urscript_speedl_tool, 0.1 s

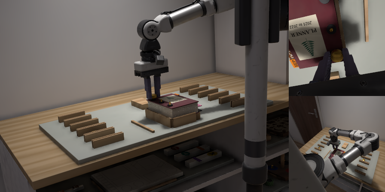R 5 317 1210, -1 100 1, -84 0 -54, 24. Base. Camera 418, -2 26 97, 100 8 0

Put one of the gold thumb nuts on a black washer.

speedl(in_tool([0.000, 0.000, 0.000, 0.00, 0.00, 2.11]), a=5)
rq_move(255)
set_base([0.000, 0.000, 0.00])
